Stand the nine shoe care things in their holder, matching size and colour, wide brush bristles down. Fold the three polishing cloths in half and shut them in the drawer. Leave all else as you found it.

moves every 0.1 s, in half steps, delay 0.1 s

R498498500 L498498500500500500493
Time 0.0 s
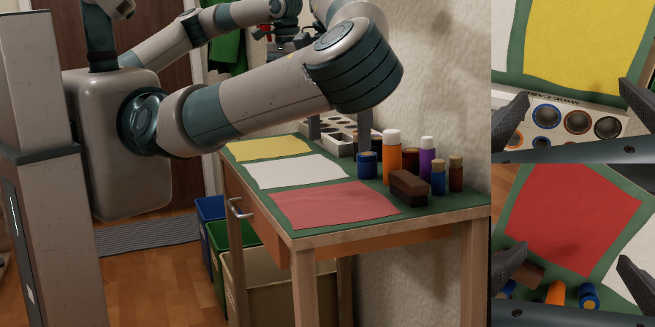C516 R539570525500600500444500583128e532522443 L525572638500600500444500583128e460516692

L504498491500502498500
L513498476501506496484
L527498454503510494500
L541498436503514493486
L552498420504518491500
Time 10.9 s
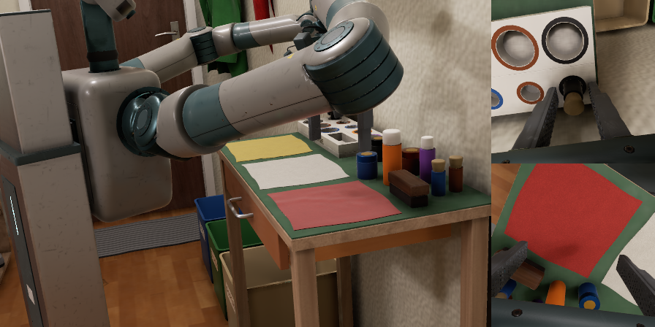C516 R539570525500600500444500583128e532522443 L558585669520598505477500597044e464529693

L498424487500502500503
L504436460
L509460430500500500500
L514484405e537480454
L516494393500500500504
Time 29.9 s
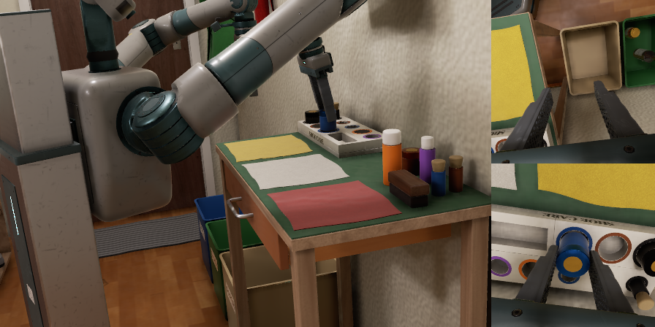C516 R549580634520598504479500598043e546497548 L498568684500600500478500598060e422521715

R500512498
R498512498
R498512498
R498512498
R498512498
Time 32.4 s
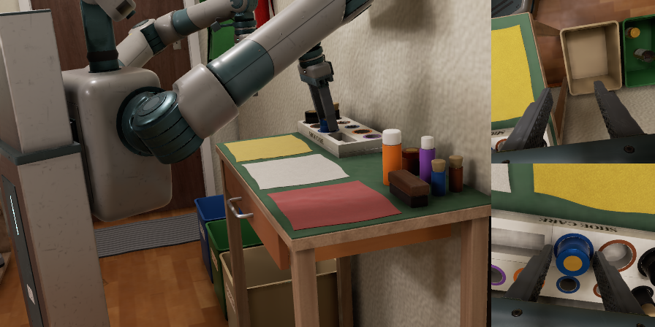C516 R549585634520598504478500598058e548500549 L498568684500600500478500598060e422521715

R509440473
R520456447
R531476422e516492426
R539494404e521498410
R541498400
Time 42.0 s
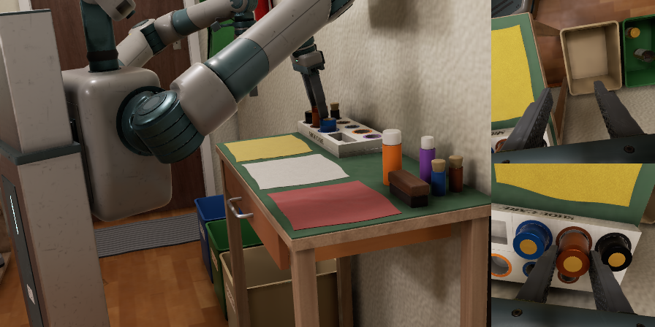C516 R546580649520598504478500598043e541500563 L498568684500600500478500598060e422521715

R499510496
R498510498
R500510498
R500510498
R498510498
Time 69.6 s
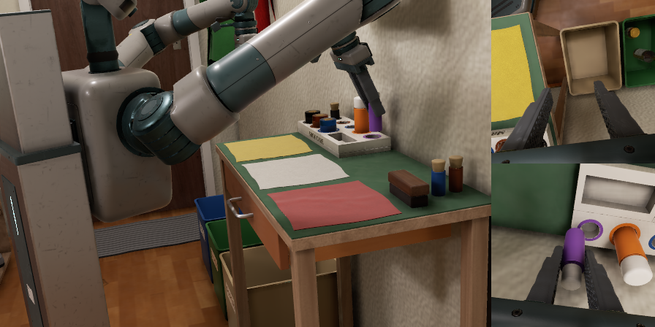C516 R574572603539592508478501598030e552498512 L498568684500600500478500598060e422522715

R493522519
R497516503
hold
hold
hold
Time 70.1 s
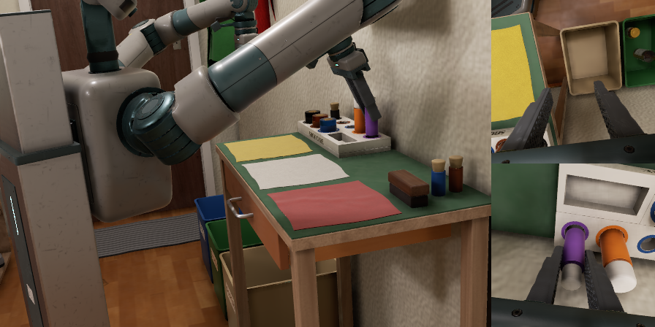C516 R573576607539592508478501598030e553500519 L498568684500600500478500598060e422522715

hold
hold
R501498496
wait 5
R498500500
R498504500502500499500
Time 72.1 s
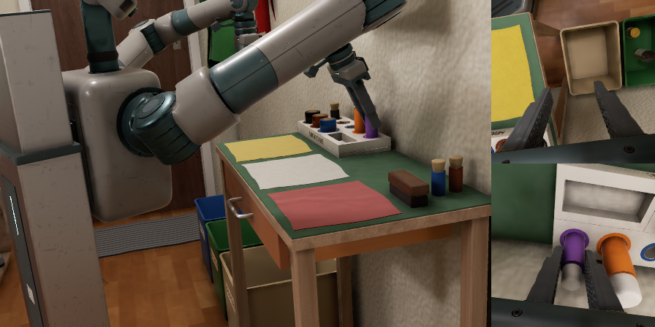C516 R573581607540591509478500598030e555502519 L498568684500600500478500598060e422522715

R499510498
R499508498
R499498498
hold
hold
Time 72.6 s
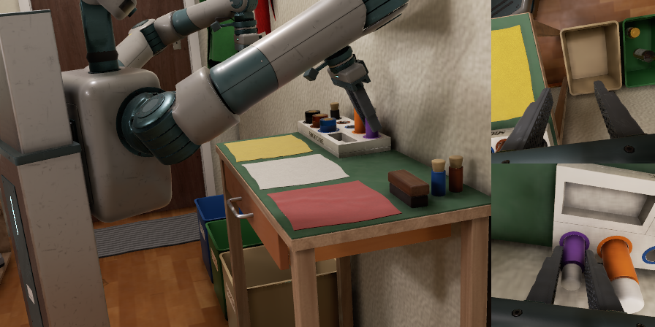C516 R573583607540591509478500598030e555503519 L498568684500600500478500598060e422522715

hold
hold
hold
R500498500500500500512
hold
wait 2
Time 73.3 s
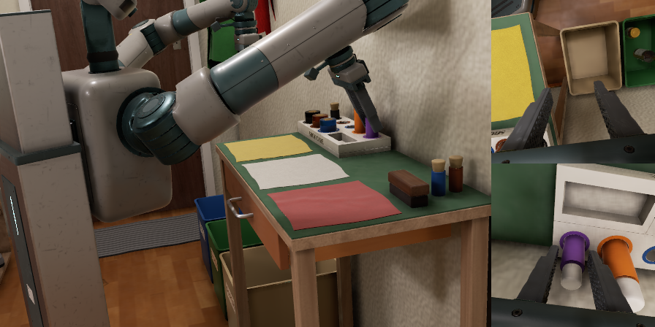C516 R573583607540591509478500598042e555503519 L498568684500600500478500598060e422522715

R483490494
R465482490
R442472484
R429466477500500500510
R435470456499500504500
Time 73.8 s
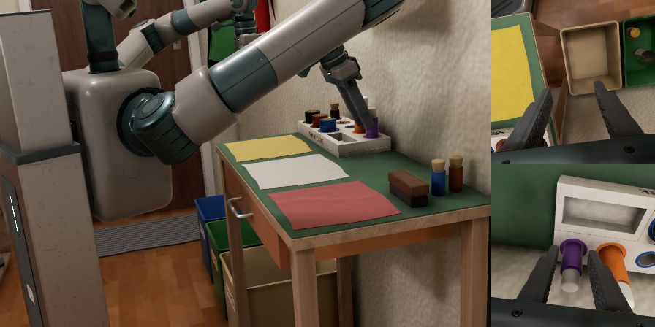C516 R566580605540591509478500598046e554501518 L498568684500600500478500598060e422522715

R448478432498500508514e491486444
R467488408498500510500e495500417
R478494396497500512509e497510403
R491498391497500514500e499524393
R503500392497500512508e497532390
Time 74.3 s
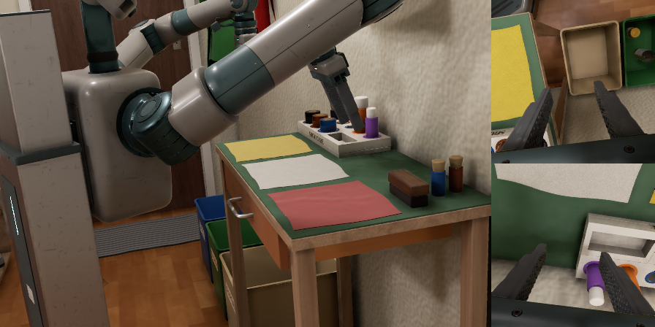C516 R556576588534594508478500597075e552498504 L498568684500600499478500598060e422522715

R514500390495500511500e494538389
R518500391496500509508e489544390
R520500392496502509500e484548393
R521498394498502508508e480550396
R521498394498500508500e475554399
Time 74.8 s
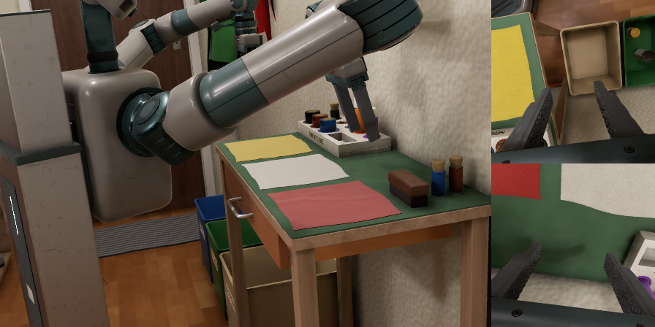C516 R560576564527596507478500597099e549507477 L498568684500600500478500598060e422522715

R521498394496500507508e471554405
R522500392496500507500e470560412
R522500392496502507508e467562416
R522500392496500507500e465564422
R522498392496500507507e464564428
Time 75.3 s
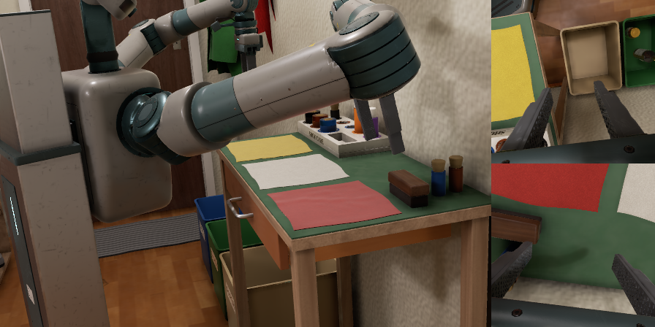C516 R565577539521598505478499597115e542521454 L499568684500600500478500598060e422522715

R521498394496500507500e464564436
R520500398496502507504e466562445
R517510413496502507500e471554456
R511518435
R507526463
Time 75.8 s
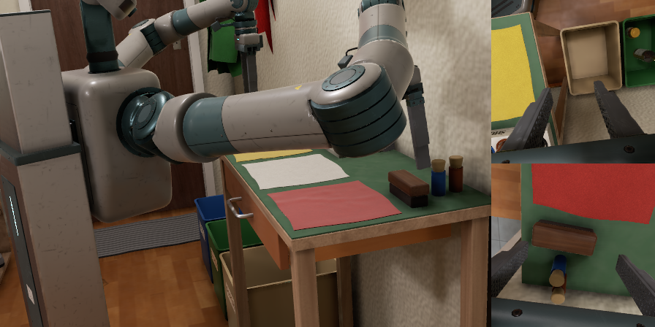C516 R569578517514599504478499597126e533536439 L499568683500600500478500598060e422522715

R502528484
R499518498
hold
R498498501500500500500
hold
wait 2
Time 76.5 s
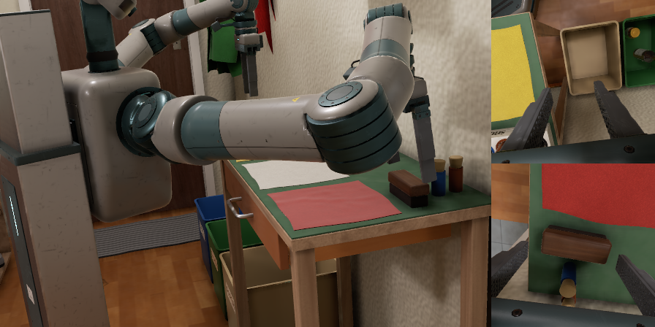C516 R570582514514599503478500598126e531541437 L499568684500600500478500598060e422522715

hold
R498498501
R497498503
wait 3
R498506500
R496516499500502500500
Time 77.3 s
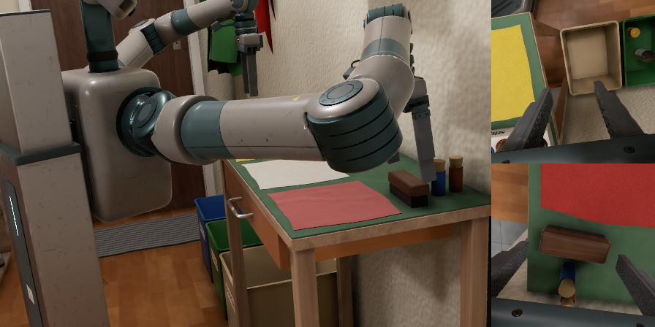C516 R570582514514599503478500598126e531540437 L499568684500600500478500598060e422522715

R496526501500504500500
R494530501500506500500
R496526501500506500500
R496518501
R496510501500502500500
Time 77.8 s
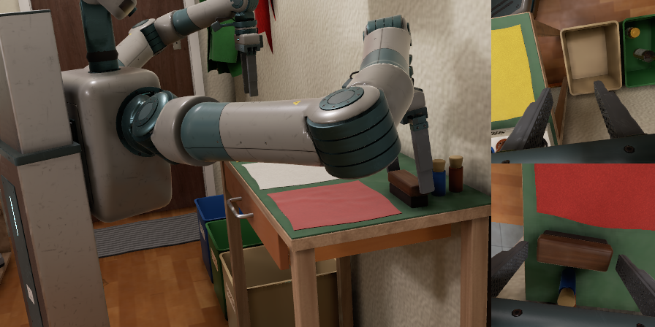C516 R569588514514599503481500598126e531542436 L499568684500600500478500598060e422522715

hold
hold
hold
R498496500500500500460
R498496500500500500460
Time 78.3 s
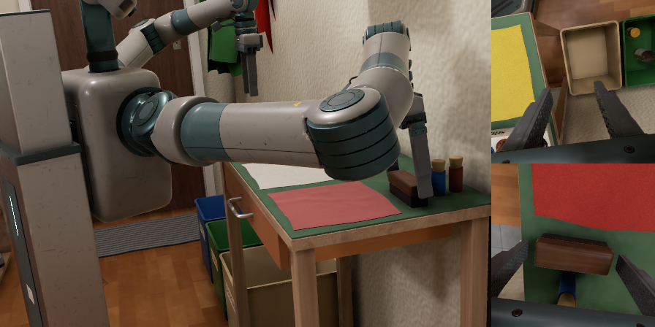C516 R569590514514599503482500598125e530543436 L499568684500600500478500598060e422522715

R498498500500500500460
R498498501500500500490
R498498501500500500490
R498498501500500500490
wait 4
R498480501
R497462505
R495438513
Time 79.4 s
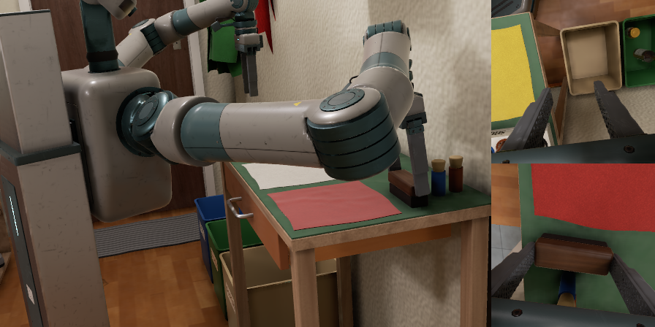C516 R569589514513599503482500598103e531543436 L499568684500600500478500598060e422522715

R490430524
R486444550e526438539
R484466576e534428554
R482484594e539424567
R480492602500498500500e541426576
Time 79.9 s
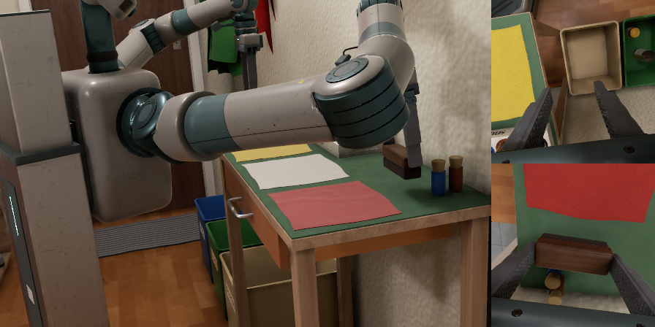C516 R568577523513599502482500598103e535532443 L499568683500600500478500598060e422522715

R479496606
R479496606
R479498606502498499500
R479498606e535446595
R479496606502498500500e530448598
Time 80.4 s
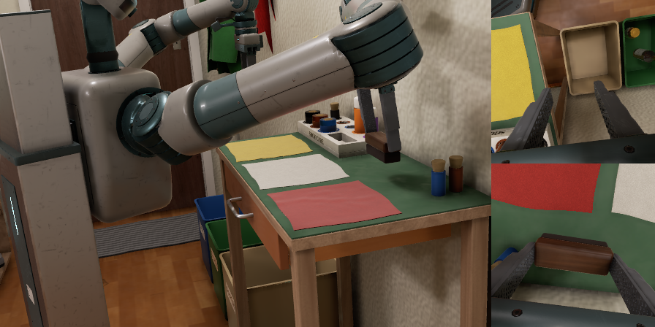C516 R564576546514599502481501598103e545517461 L499568684500600500478500598060e422522714

R479496606502498500500e527452603
R479496606e524460605
R479496606e522464606
R479496604502498500500e518468607
R479498604e513472608
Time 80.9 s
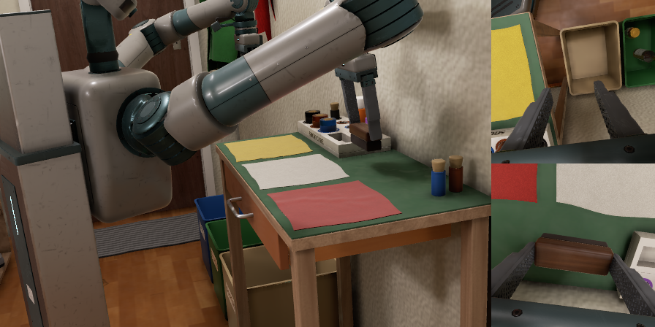C516 R560576570514599502480501598103e551506484 L499568684500600500478500598060e422522714

R481498604
R481496604500498498500
R479496604
R480498602e499488607
R482504590502498500500e496494594
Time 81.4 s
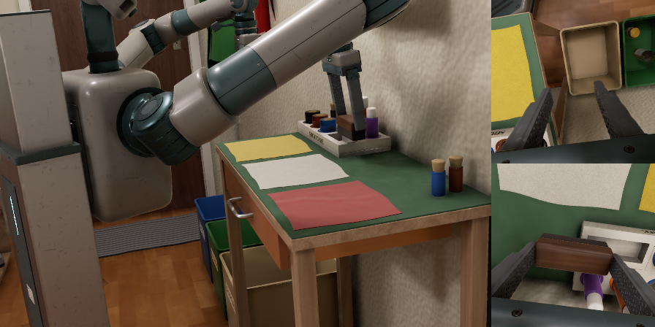C516 R556576594514599502479501598103e553500509 L499568684500600500478500598060e422522714

R488510575
R492518550
R497520528
R500514510
R500508502
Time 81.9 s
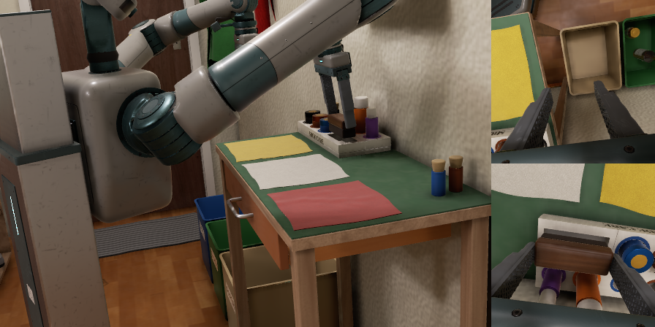C516 R554579610513599502478501598103e553500525 L498568684500600500478500598060e422522714

hold
hold
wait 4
R499498496
hold
hold
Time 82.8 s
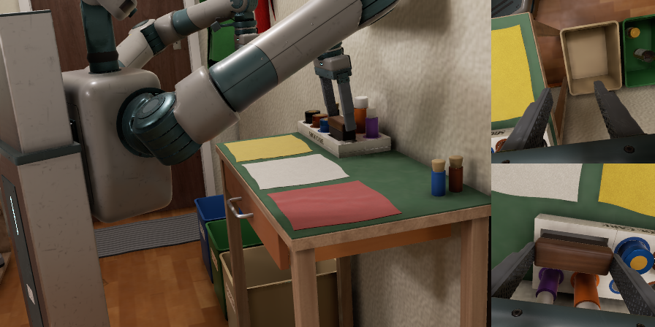C516 R554580611513599503478500598103e553501525 L498568684500600500478500598060e422522714

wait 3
R499500498
R499502498502498500500
R499506498
R498508500
R500510500
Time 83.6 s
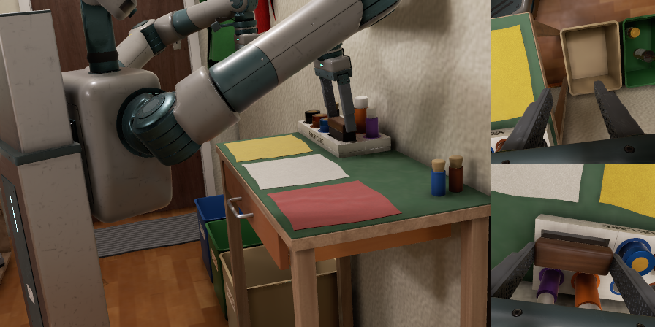C516 R554581610513599503477500597103e554501524 L498568684500600500478500598060e422522714

R500510500
R500510498
R499510498
R499512498
R499512498
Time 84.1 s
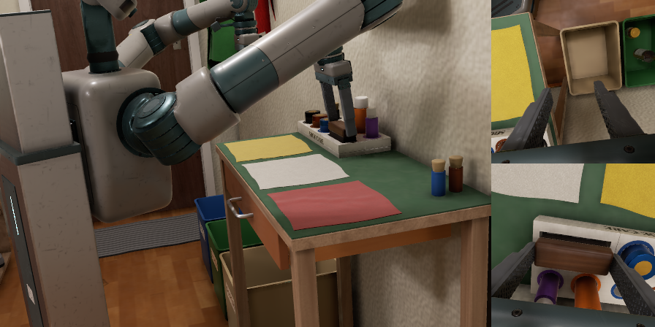C516 R554583610513599504477499597103e554503525 L498568684500600500478500598060e422522714

R499510498
R499510498
R498510500
R498508500
R499498498
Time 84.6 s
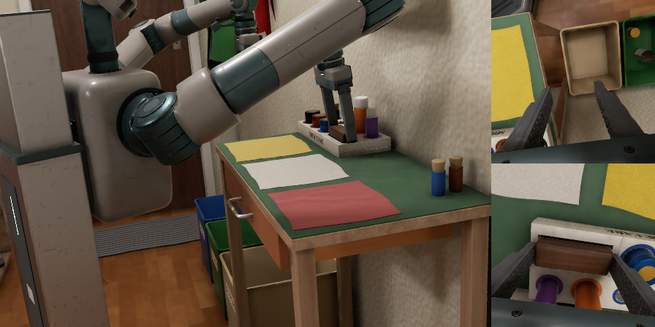C516 R554586610513599503477500597103e555504525 L498568684500600500478500598060e422522714

hold
hold
hold
hold
hold
R500498500500500500510
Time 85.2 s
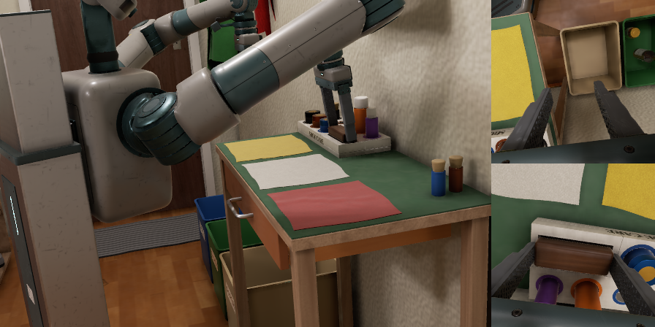C516 R554586610513599504477499597103e555504525 L498568684500600500478500598060e422522714

R500498500500500500508
hold
hold
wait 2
R497482497501500496500
R493464494502502492497
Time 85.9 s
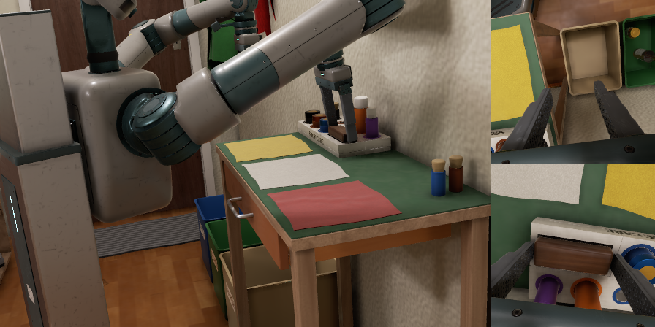C516 R554586610513599503477500597111e555504525 L498568684500600500478500598060e422522714

R494446484502502490500
R495442468501502488492
R506456440503500488500
R515476413503500488493e494488414
R519490396502500490500e498500397
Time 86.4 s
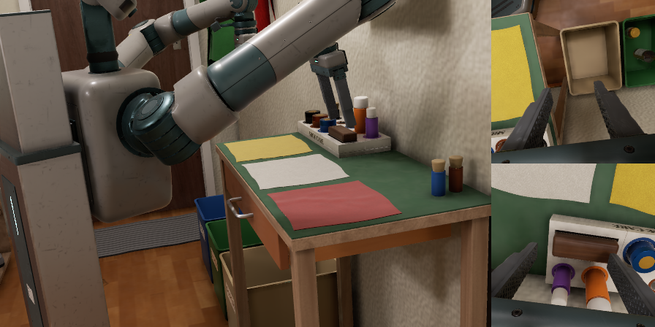C516 R554576603522598505478500598093e552498519 L498568684500600499478501598060e422522714

R522494392502500490493e497508394
R524496393500500492500e496516390
R530496394500500492493
R533496395499500494500
R535498395501502494494
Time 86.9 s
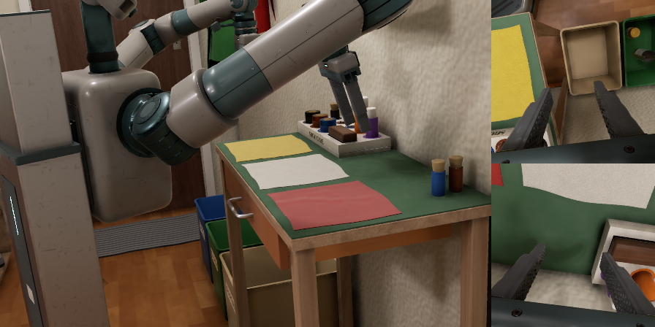C516 R559575579529596507478500597079e551500494 L498568684500600499478500598060e422522714

R537498396501502494500e482542393
R537498396499500494493
R537496398499500494500
R537498398499500494494
R537498396499500494500
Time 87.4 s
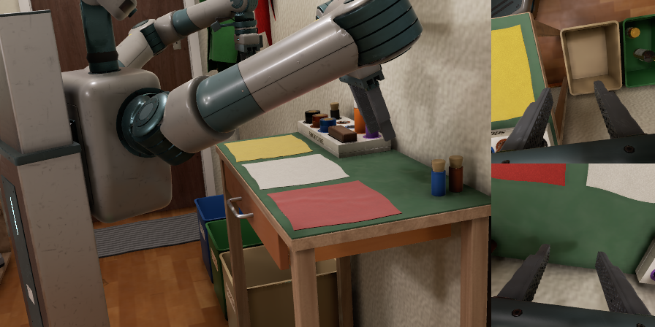C516 R568575556533594508478499598060e546511468 L498568684500600500478500598060e422522715

R535498395499500494494e463564407
R537496398499502494500e461564415
R537496398501502494493e458570420
R537496398499502494500
R536500400499500494497
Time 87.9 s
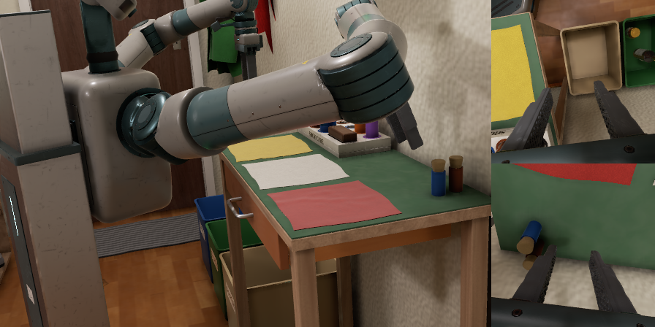C516 R576575532537593509478499598047e537527446 L499568684500600500478500598060e422522714

R535504416499500494500
R532510436
R527516463
R522518487
R513512499
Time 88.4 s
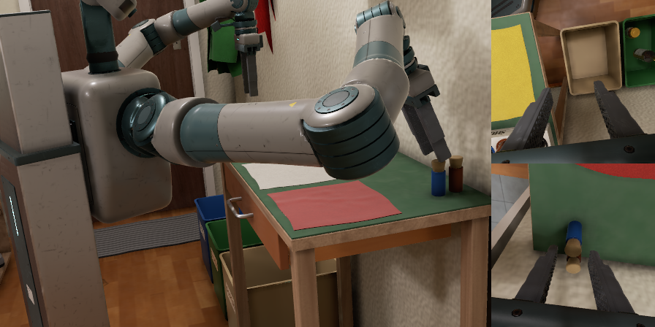C516 R584577517539591509478500598044e530542435 L499568683500600500478500598060e422522714

hold
R498500501500500498500
hold
hold
hold
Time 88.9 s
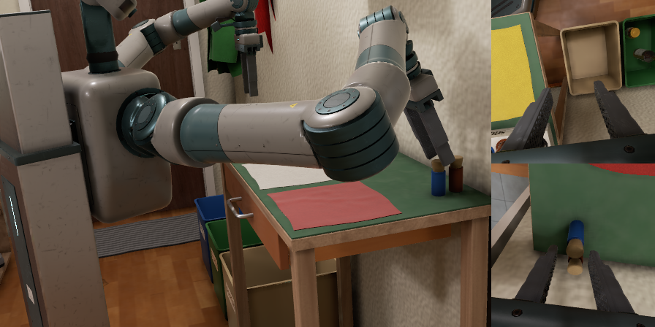C516 R585579517540591509478500598044e530543435 L499568683500600500478500598060e422522714

hold
R498496501
R497496503
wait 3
R498504500
R498514500
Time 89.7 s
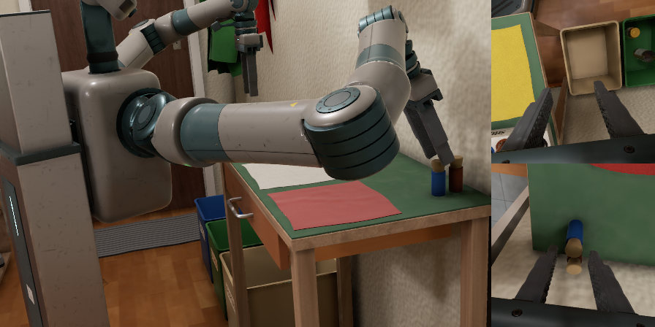C516 R585579517540591509478500598044e530542435 L499568684500600500478500598060e422522714

R498526500
R498534500
R498536500
R498534501
R498526501
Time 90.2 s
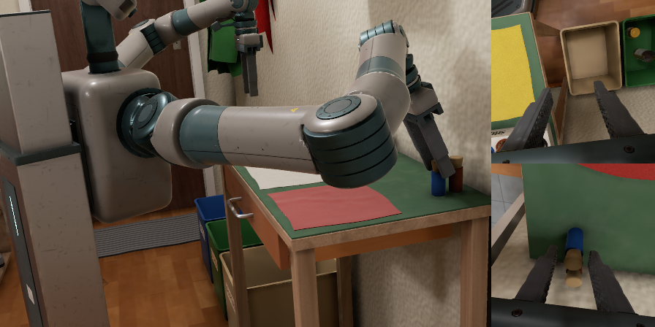C516 R585586517540591509478500598044e529545435 L499568684500600500478500598060e422522714

R498518501
hold
R498502500
hold
hold
hold
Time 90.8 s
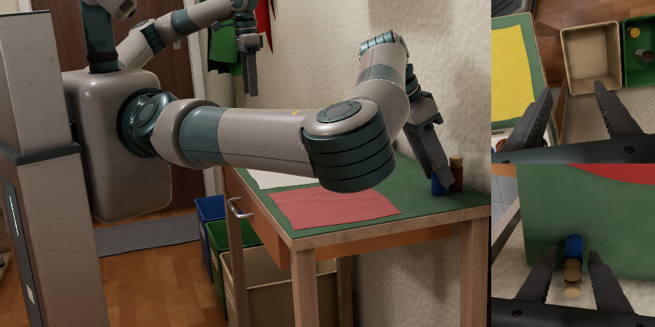C516 R585589517540591509478500598044e529546434 L499568684500600500478500598060e422522714

R498496501500500500492
hold
hold
R498498500500500500492
hold
R498498500500500500492
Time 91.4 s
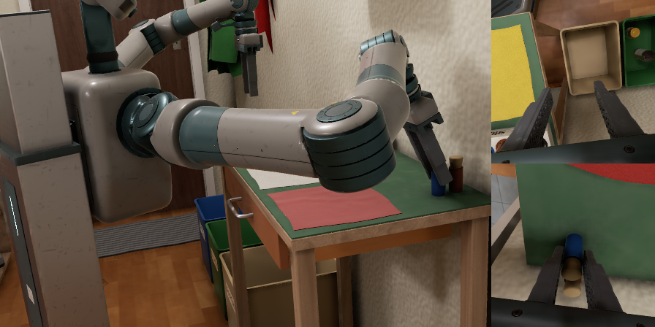C516 R585589517540591509478500598028e529546434 L499568684500600500478500598060e422522714

hold
R498498500500500500492
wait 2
R493482502
R490464506
R487444513
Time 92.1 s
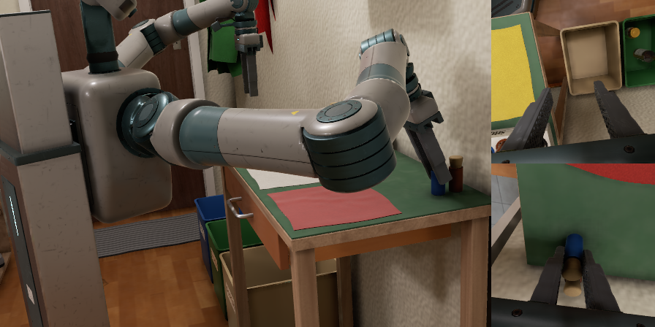C516 R585588517540591509478500598025e529546434 L499568683500600500478500598060e422522714

R482436522
R475444545e525440533
R470462567e531424544
R466476582e537420558
R464482590e539422567
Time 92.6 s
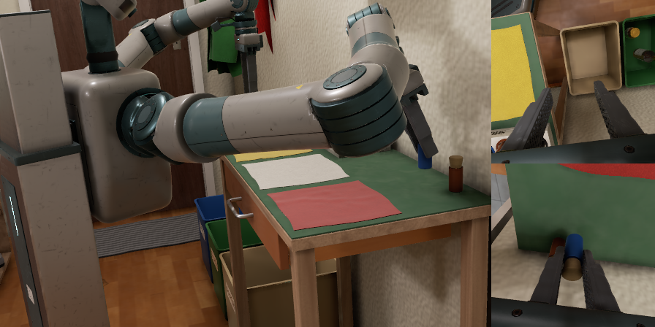C516 R581577527540591509478500598025e533536440 L499568683500600500478500598060e422522714

R463484594e540424573
R465484594e537426579
R465484594e535428585
R463486594e532434588
R463484594e530436591
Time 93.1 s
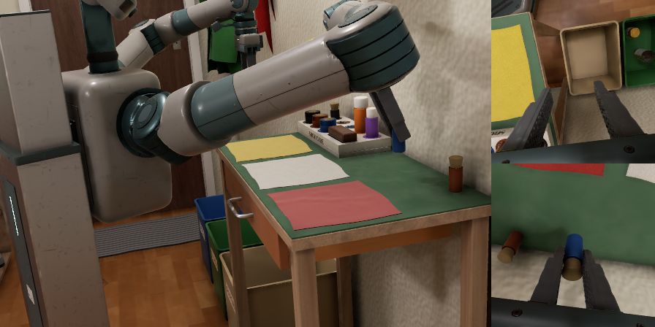C516 R573574548540591508478500598025e542518456 L499568684500600500478500598060e422522714

R465486593e525440594
R465484593e520442595
R465484593
R464486592
R465486594
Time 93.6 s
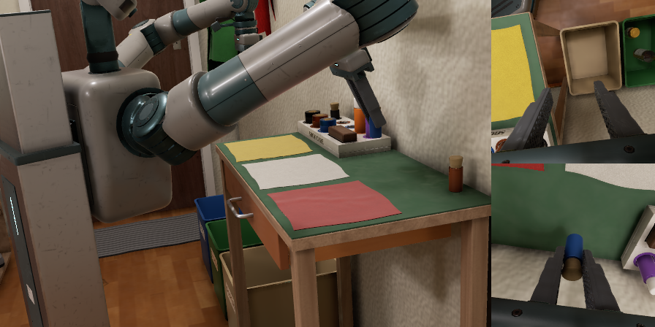C516 R566571569540591508478500598025e547504477 L499568684500600500478500598060e422522714

R465486594e506458604
R467488593e502460605
R469490593e500468605
R473494594e500476605
R475498597e498484604
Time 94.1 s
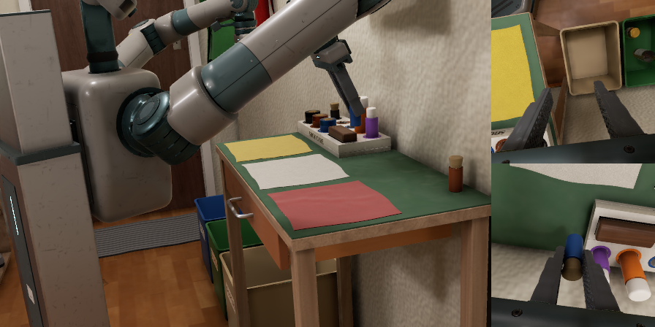C516 R559568591540591508478500598025e549494501 L498568684500600500478500598060e422522714

R477498597e496488604
R477498595e492492603
R477498595e488494600
R477498595
R479498596
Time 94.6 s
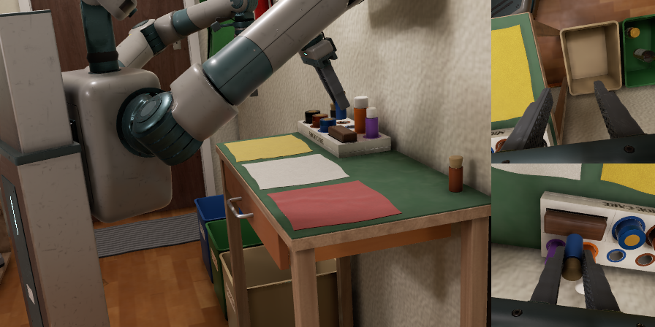C516 R555568613540591508478500598025e547491524 L498568684500600500478500598060e422522714

R480500594
R486500591
R511500575
R540504557e499520547
R565510536
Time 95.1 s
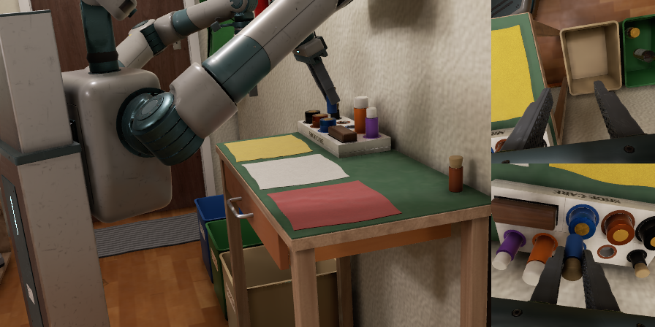C516 R553568634540591508478501598025e544492545 L498568684500600500478500598060e422522714

R573518522
R557534512
R532546506
R512546501
R502536499
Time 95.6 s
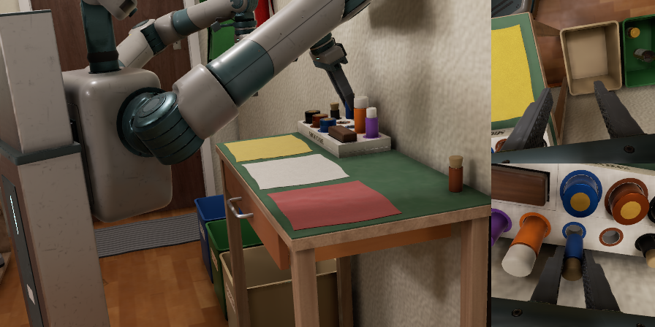C516 R565576638539591509478500598025e547499549 L498568684500600500478500598060e422522715

R500520498
hold
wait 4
R499498496
R499498494
hold
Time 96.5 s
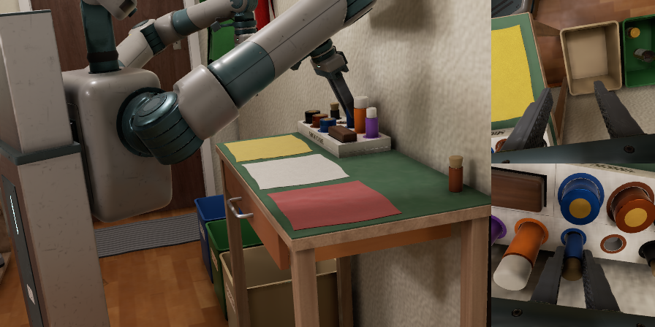C516 R566580638540591509478500598025e548501549 L498568684500600500478500598060e422522715

hold
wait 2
R500500498
R500502498
R500506498
R500508498
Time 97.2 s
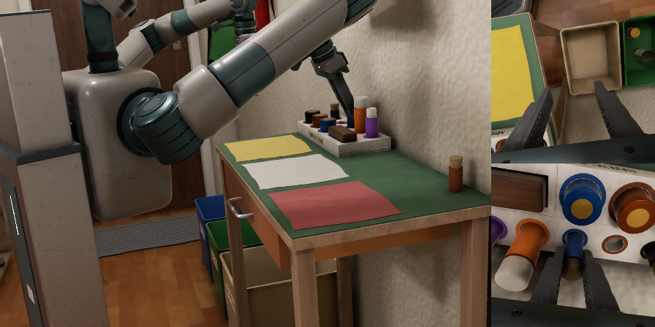C516 R566580638540591509478500598025e548502549 L498568684500600500478500598060e422522715

R499510498
R499510498
R499510498
R500510498
R500510498
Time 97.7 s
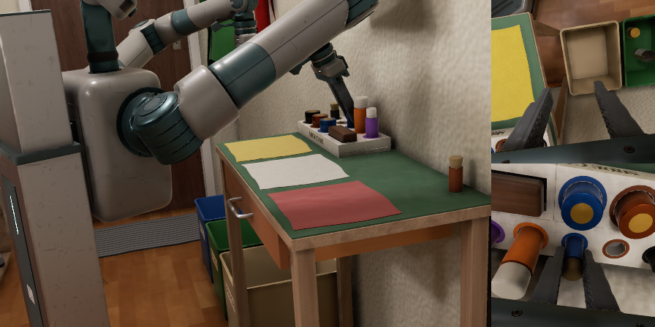C516 R566583638540591509478500598025e549503549 L498568684500600500478500598060e422522715

R499510498
R499510498
R499510498
R500510498
R500510498
